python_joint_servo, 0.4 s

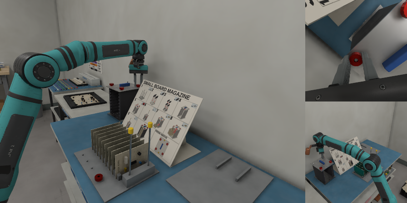R joints -3 21 65 0 94 -47, 864 41 215, 0 0 -100, -76 64 0, 24. Base. Camera 120 -718 463, 72 61 -32, 66 -75 4
arm.servo_j([-0.051, 0.369, 1.127, 0.001, 1.644, -0.819])
arm.gripper.move(0.024)
base.move(0.000, 0.000, 0.000)

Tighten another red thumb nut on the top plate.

arm.servo_j([-0.051, 0.369, 1.128, 0.002, 1.644, -0.602])
arm.gripper.move(0.039)
